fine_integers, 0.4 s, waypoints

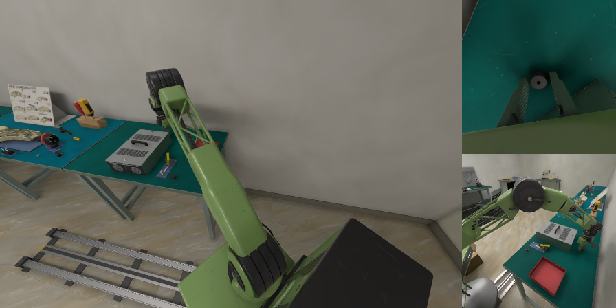R 1069 -100 10, 0 0 -100, -99 -13 0, 40. Camera 5 142 693, 57 -47 -67, -63 -78 0
106924,-9998,958,-23574,20758,-11,3955

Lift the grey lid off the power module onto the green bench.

106000,-8493,7616,-20948,23403,-14,3554
